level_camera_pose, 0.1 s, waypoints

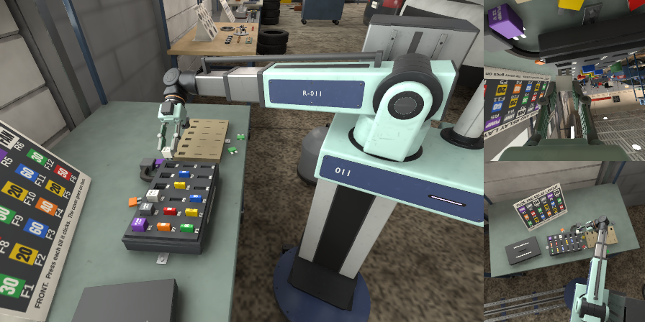R -222 424 608, -5 56 -83, 98 -11 -14, 27. Base. Camera 537, 0 62 79, 100 0 0
R444606402495556417598489486027 B500500500

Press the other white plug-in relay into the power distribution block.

R445608399494549413600500493017 B501500500
